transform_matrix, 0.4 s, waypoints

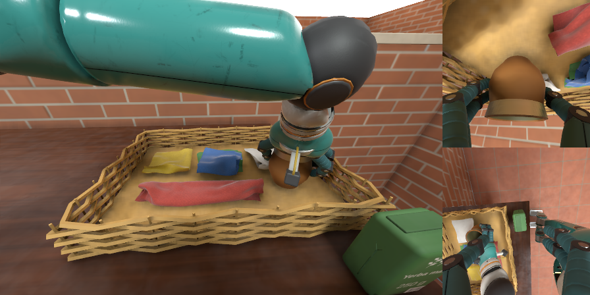R 311 -249 274, 1 0 -100, -100 -4 -1, 89, tips 0 -54 146, 12 52 147, -12 52 147. L 477 -157 74, 53 -29 -80, 47 88 0, 80, tips 0 50 146, 12 -48 147, -12 -47 146. Base. Head 0 29. Camera 199 0 262, 88 0 -48, 0 -100 0
right matrix: 0.039 -0.999 0.009 0.311 -0.999 -0.039 0.003 -0.249 -0.002 -0.009 -1.000 0.274; gripper: 0.089; thumb: 0.000 -0.054 0.146; index: 0.012 0.052 0.147; middle: -0.012 0.052 0.147
left matrix: -0.704 0.469 0.533 0.477 0.371 0.883 -0.287 -0.157 -0.605 -0.004 -0.796 0.074; gripper: 0.080; thumb: 0.000 0.050 0.146; index: 0.012 -0.048 0.147; middle: -0.012 -0.047 0.146
base: 0.000 0.000 0.000
head: -0.001 0.500

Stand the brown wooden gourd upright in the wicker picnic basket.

right matrix: 0.039 -0.999 0.009 0.311 -0.999 -0.039 0.003 -0.249 -0.002 -0.010 -1.000 0.274; gripper: 0.090
left matrix: -0.704 0.469 0.533 0.477 0.371 0.883 -0.287 -0.157 -0.606 -0.004 -0.796 0.070; gripper: 0.066; thumb: 0.000 0.033 0.145; index: 0.012 -0.035 0.146; middle: -0.012 -0.033 0.146
